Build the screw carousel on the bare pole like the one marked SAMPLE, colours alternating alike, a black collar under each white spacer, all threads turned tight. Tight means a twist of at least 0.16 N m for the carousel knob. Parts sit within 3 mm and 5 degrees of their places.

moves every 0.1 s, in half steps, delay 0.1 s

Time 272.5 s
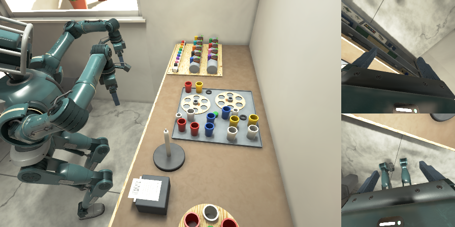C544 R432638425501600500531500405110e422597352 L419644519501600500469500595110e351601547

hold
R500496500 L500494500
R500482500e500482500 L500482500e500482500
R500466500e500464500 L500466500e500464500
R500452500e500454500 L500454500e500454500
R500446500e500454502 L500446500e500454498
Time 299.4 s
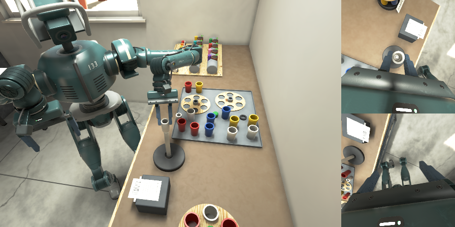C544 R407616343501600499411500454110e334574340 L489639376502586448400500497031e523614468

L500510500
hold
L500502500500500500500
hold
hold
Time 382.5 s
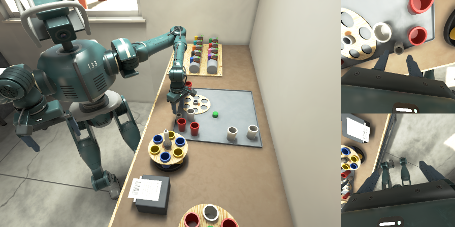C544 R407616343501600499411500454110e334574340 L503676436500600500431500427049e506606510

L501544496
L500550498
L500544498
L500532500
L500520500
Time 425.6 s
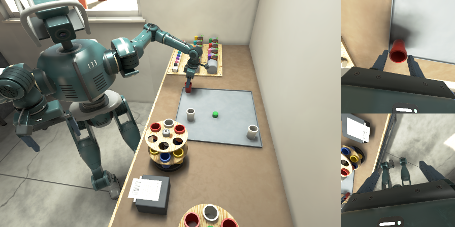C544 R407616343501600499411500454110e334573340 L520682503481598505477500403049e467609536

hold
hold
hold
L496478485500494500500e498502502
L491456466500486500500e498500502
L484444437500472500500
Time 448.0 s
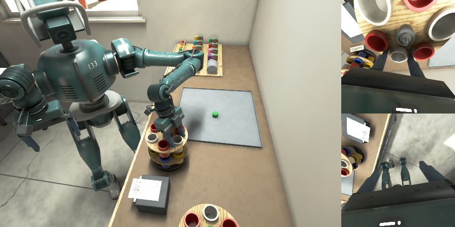C544 R407616343501600499411500454110e334574340 L501653367526594478564500577053e522609445

L500496500
L503474505
L510452514502496500495
L528448539503488505500
L550460567505480507500e509482566
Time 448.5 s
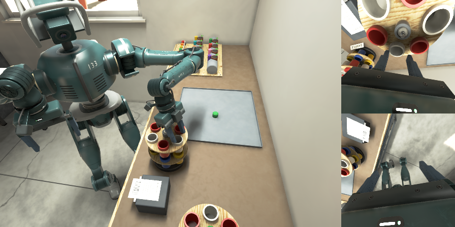C544 R407616343501600499411500454110e334574340 L503645371526594480561500579048e523607448

L566480590507476509500e509490593
L573498601508472511500
L576516606508470513500
L575532601506472513500
L571548599506472511500
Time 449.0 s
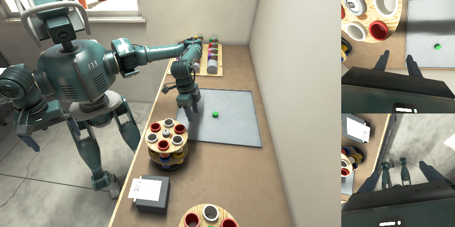C544 R407616343501600499411500454110e334574340 L522646397519598491540501592048e523607475

L567560596506474511500
L568568594504474511500
L568568592504474513500
L566568594504474513500
L566568592502474512500
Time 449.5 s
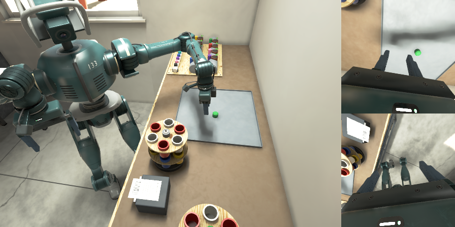C544 R407616343501600499411500454110e334574340 L540663422509600498517500599048e516608496

L564570590502474511500
L559568583502476511500
L548564567501480508500
L532552542499488504500
L515534521500494502500
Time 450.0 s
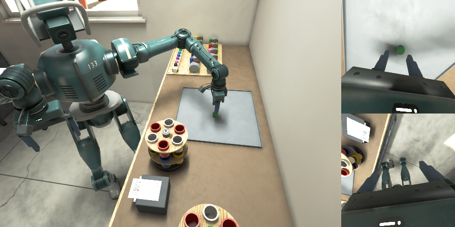C544 R407616343501600499411500454110e334574340 L554680441500600500498500600048e512607502

L505518507
L500508500
hold
L498502498
hold
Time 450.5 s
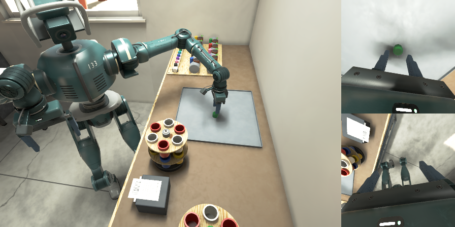C544 R407616343501600499411500454110e334574340 L554683442500600500497500600048e513607502

L500500500
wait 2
L502518500
L502538500
L500544500
L500536500
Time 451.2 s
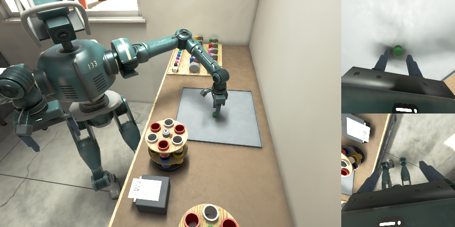C544 R407616343501600499411500454110e334574340 L554688442500600500497500600048e514608500

L500526502
L500516500
L500508500
hold
hold
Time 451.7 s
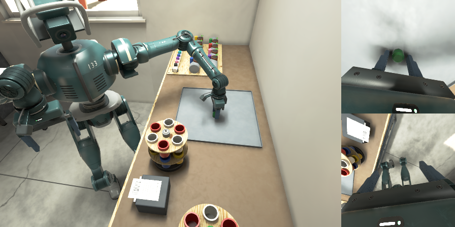C544 R407616343501600499411500454110e334574340 L554693442500600500497500600048e514608499

L500500500500500500472
hold
hold
hold
hold
hold
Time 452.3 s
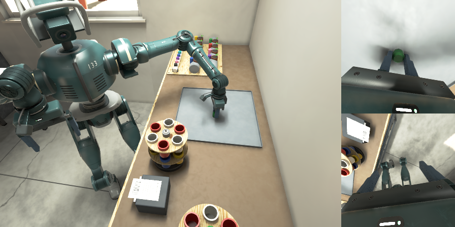C544 R407616343501600499411500454110e334574340 L554693442500600500497500600031e514608499

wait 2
L491476490500498500500
L479452478500494500500
L460434461500490500500e496502510
L442426444500486500500
L432424434502484500500
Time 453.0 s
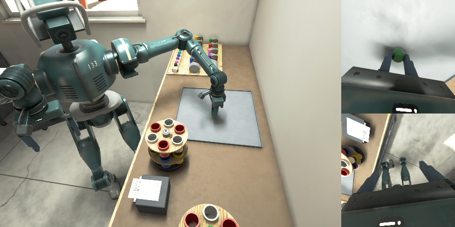C544 R407616343501600499411500454110e334574341 L548683436500600499492501600031e513608500

L427424429502482500500
L425428427500482500500
L425426427500482502500
L425428427500482502500e524500443
Re498496500 L427428427500482500500e525492433
